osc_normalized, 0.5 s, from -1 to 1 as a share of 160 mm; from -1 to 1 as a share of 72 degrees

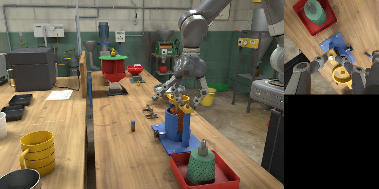R 525 -34 200, 0 0 -100, 73 -69 0, 21, tips 0 -24 175, 30 121 160, 0 21 178, -30 119 161. Camera 982 649 486, -35 -89 -30, -93 37 0

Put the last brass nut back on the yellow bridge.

[-0.001, 0.002, 0.128, 0.000, 0.000, 0.000, 0.72, 0.000, 0.000, 0.000, 0.000, 0.000, 0.000, 0.000, 0.000, 0.000, 0.000, 0.009, -0.007]
